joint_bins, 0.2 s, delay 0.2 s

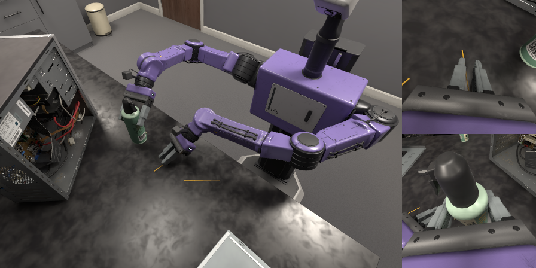R joints 135 99 63 114 77 59 -17, 548 -419 148, 81 27 -52, 31 -95 0, 65. L joints 95 -22 81 64 23 74 59, 545 -281 24, 76 -31 -57, -38 -92 0, 18. Torso joints 643. Camera 798 117 729, -48 -41 -78, -63 78 -2

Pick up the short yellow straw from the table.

128 128 128 127 128 128 128 151 127 127 127 126 128 128 128 49 128
